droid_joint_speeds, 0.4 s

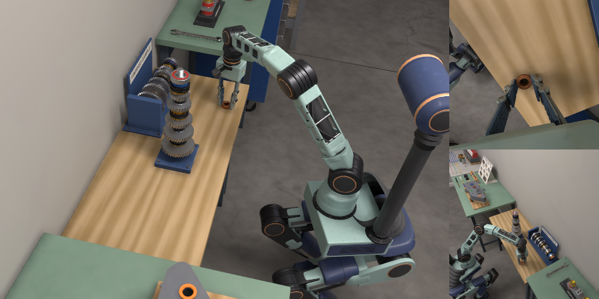R joints 22 34 -47 80 25 77 -128, 360 -426 26, 0 0 -100, 85 -53 0, 36. Torso joints 14. Base. Camera 639 1014 1136, -15 -72 -68, -99 12 9

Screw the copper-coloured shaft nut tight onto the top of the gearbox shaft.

[-0.02, 0.01, -0.03, 0.01, 0.02, 0.00, -0.02, 0.80, 0.083, 0.000, 0.000, 0.000]
